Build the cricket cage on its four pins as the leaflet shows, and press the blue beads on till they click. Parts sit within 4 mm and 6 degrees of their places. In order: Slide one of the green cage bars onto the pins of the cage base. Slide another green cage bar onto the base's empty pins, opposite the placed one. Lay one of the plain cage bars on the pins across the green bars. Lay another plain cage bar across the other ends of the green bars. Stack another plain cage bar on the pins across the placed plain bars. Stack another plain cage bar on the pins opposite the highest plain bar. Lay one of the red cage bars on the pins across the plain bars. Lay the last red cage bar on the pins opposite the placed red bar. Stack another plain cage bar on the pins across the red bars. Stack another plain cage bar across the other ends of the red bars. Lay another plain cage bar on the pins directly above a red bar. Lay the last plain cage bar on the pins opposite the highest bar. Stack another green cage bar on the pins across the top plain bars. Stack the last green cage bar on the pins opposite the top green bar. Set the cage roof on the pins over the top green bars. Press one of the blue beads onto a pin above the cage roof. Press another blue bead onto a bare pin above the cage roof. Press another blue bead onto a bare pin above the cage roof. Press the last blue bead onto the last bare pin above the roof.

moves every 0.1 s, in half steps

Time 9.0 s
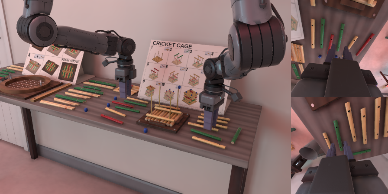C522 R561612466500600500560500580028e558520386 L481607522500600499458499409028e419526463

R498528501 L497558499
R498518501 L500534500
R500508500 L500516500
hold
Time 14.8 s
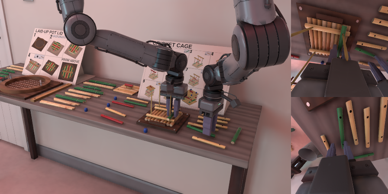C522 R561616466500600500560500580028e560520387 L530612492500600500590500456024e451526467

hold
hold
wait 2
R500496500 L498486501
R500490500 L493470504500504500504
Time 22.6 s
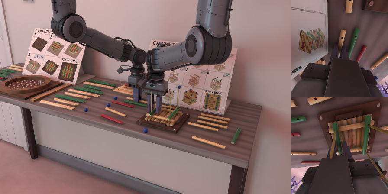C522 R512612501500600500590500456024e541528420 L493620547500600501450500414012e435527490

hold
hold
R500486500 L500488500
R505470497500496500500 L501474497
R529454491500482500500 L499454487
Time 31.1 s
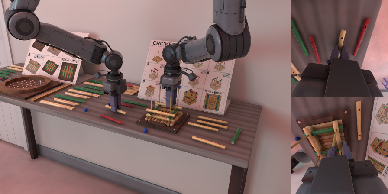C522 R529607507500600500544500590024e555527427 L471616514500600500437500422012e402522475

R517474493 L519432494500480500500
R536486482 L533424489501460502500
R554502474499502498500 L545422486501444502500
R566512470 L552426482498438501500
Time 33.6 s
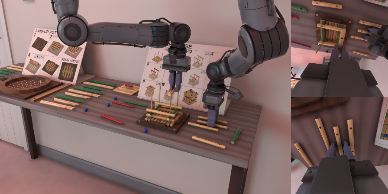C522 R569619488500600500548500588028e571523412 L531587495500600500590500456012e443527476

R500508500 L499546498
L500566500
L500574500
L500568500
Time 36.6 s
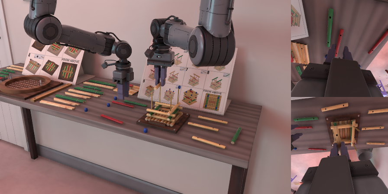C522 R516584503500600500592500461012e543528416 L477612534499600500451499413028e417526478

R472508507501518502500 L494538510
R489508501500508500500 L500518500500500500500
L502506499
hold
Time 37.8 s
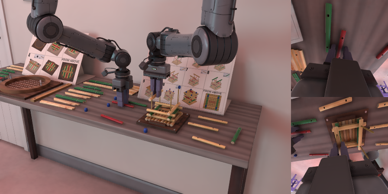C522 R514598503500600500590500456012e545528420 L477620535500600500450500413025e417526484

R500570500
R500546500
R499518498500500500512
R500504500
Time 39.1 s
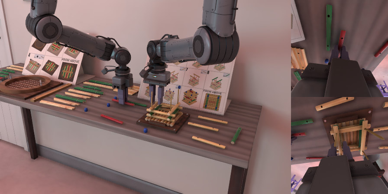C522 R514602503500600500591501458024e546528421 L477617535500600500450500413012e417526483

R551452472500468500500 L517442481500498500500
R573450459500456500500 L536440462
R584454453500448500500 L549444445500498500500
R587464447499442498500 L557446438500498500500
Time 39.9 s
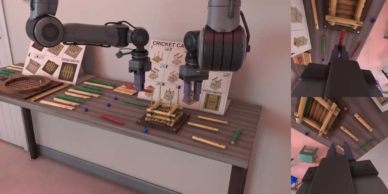C522 R545591480500600501594500533028e543525395 L497594513500600500453500412012e422527468

R545556422500442500500 L559450437500498500500
R540564420499444498500 L560460436500496500500
R536568420498446501500 L564470434
R532566427498452501500 L559484437500498500500
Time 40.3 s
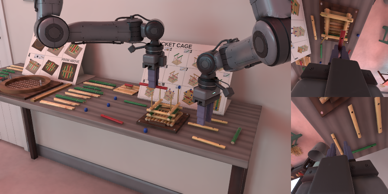C522 R556607461500600500568500574028e570517385 L512584497500600500455500411012e428528467

R526560440500458500500 L548496447500498500500
R514548464501476502500 L529504465
R506534485 L517508481
R499516498 L505506493
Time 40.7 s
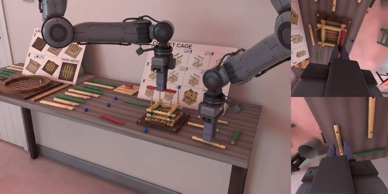C522 R558616454499600500556500583028e581512384 L518585490500600500456500410012e432528470

R499504503502500499500
hold
hold
L501504502
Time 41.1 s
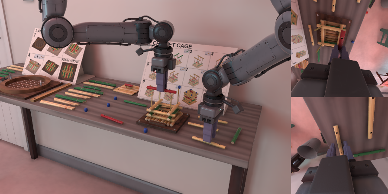C522 R558616454500600500556500583028e581512385 L518585490500600500456500410012e432528470

L503510501
L502516499
L500524500
L498540501
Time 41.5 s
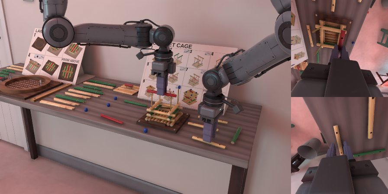C522 R558616454500600500556500583028e581512385 L518590490500600500456500410012e432528472

L500554500
L500562500
L500558500
L500538500
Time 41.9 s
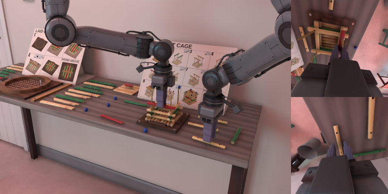C522 R558616454500600500556500583028e581512385 L518602490500600500456500410012e432528479

L500516500499500498512
L500504500
hold
hold
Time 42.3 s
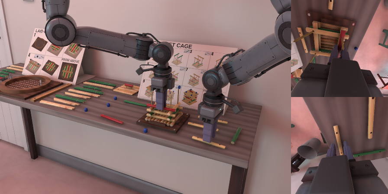C522 R558616454500600500556500583028e581512385 L518603490500600500456500410022e432528480

hold
hold
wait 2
L500490500
L495478503500500500504
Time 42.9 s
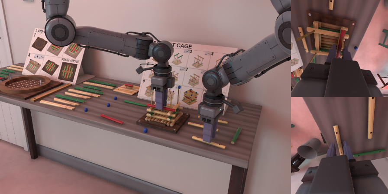C522 R558616454500600500556500583028e581512385 L518602490500600500456500410024e432528480

L475476512500502500500
L447480523501506502500
L423492534501508502500
L411504541500508500500
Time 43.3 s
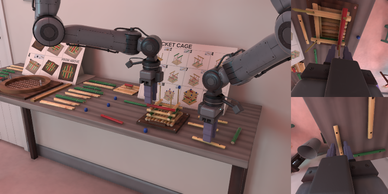C522 R558616454500600500556500583028e581512385 L508598495500600500452500412028e423527476

L407510543500508500500
L406510541500510500500
L403510527500510500500
L402512509500510500500
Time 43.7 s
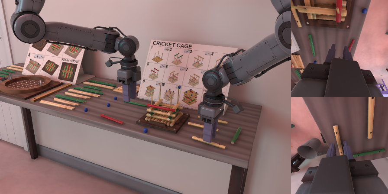C522 R559616454500600501556500583028e581512385 L484601503501600500445500416028e408524471

L409520480501510502500
L422530463501508502500e419462518
L448548469498506501500e449474528
L476562481e485490538
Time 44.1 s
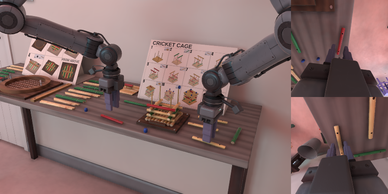C522 R558616454500600500556500583028e581512385 L469609497500600500441499420028e393517475

R503500501 L494554497e501500530
L499534498e505502513
L499516498
hold
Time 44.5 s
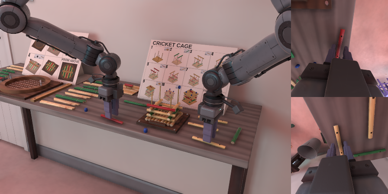C522 R558616454500600500556500583028e581512385 L469616497500600499441499419028e393517479

hold
hold
L500510500
L500522500502498499500
L501522502
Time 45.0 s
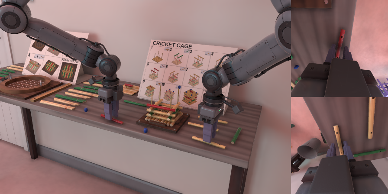C522 R558616454500600500556500583028e581512385 L469618497500600500441500419028e394517480

L500514500500500500500
L500506500
hold
hold
L500500500500500500472
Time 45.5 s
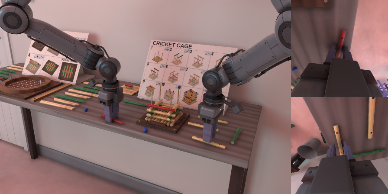C522 R558616454500600500556500583028e581512385 L469620497500600500441500419028e395518481

hold
hold
hold
hold
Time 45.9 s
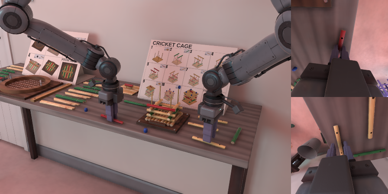C522 R558616454500600500556500583028e581512385 L469620497500600500441500419012e395518481

hold
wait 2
L500486500
L503468501
L515444510500498500500
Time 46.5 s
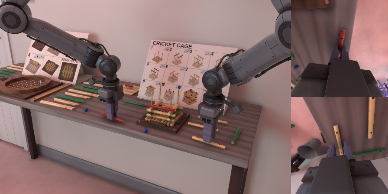C522 R558616454500600500556500583028e581512385 L469618497500600500441500419012e394517480

L534426520500496500500
L554420531500494500500
L569424541500494500500
L576426545499492503500
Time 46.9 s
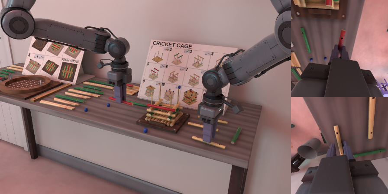C522 R558616454500600500556500583028e581512385 L478602502501600500444501417012e403522470

L579428543499492503500
L589436535500492500500
L599446525500492500500
L608464508501492502500
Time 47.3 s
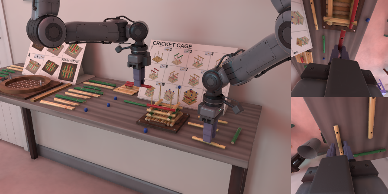C522 R558616454500600500556500583028e581512385 L499586511500600499450500414012e428527463

L613482494501492502500
L605492487502492499500
L594498484501494497500
L565504489499496498500
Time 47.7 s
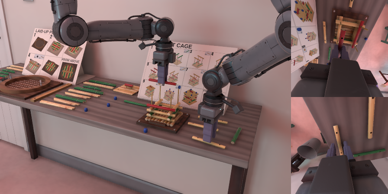C522 R558616454500600501556500583028e581512385 L520584509500600501454500411012e443528474

L537508493
L514506497
hold
hold
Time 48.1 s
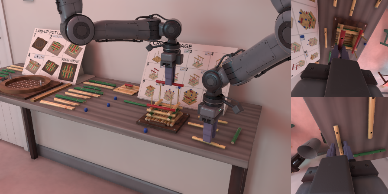C522 R558616454500600500556500583028e581512385 L527585508500600500455500410012e446527477

R500512500 L500506500
R500522500 L500510500
R498520501 L498516501
R498514501500500500472 L498524501
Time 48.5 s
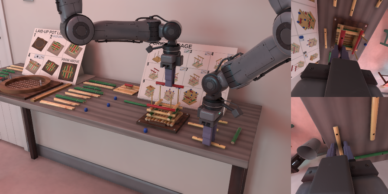C522 R558620454500600500556500583028e580512386 L527587508500600500455500411012e445527478

R500508500 L500540500
L500554500
L500562500
L500558500
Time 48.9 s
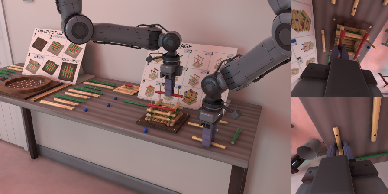C522 R558621454500600500556500583028e580513386 L527598508500600500455500411012e444527485

L500538500
L499518498500500500512
hold
hold
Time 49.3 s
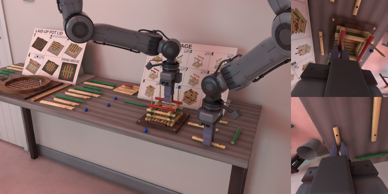C522 R558621454500600500556500583012e580513386 L527604508500600500455500411012e444526487

hold
hold
hold
hold
hold
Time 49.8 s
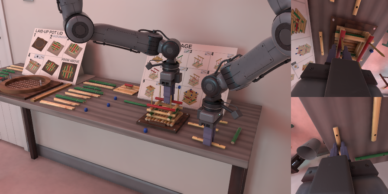C522 R558621454500600500556500583012e580513386 L527604508500600500455500411024e444526487

R500486500 L500494500
R499468503 L501488502
R496442509498512501500 L504478503
R486422517498528501500e458508475 L507470508
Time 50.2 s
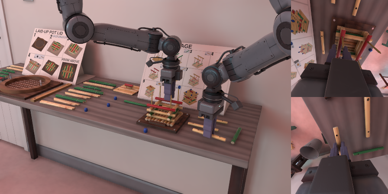C522 R558613455500600500559500581012e580512384 L527601508500600500455500411024e445527486

R477412529500546500500e418524477 L519478521500498500500
R473410538500560500500 L532492537500496500500
R474420544499562498500 L526500550500496500500
R473434545497560499500 L509502557500496500500
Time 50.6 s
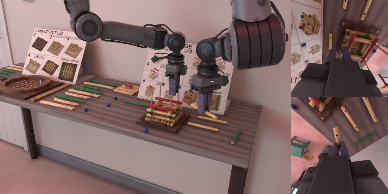C522 R553594463500600501586500552012e555519382 L533598515500600500457500410024e451525489

R462448551498564501500 L483506555500496500500
R456458561497566499500 L461506554500496500500
R452470573499566498500 L453506547500496500500
R446484583500568500500 L454504544502496499500
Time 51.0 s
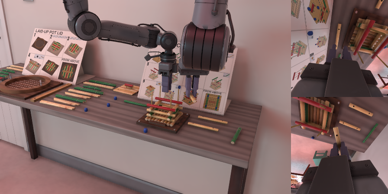C522 R542584478500600500600500498012e534523393 L525599528500600500461500408024e449525492

R448494582500564500500 L465510536
R447498581500560500500 L477516524500498500500
R460504559502546499500 L487518514
R477508536503528501500 L496514505
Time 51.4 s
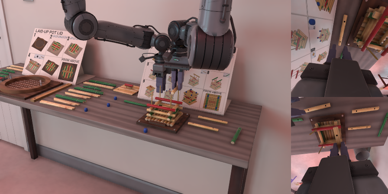C522 R533584493501600499592499461012e539527406 L520602533500600500462500408024e445525494

R490508515501514502500 L501510497
R494502506
hold
R500500500
hold
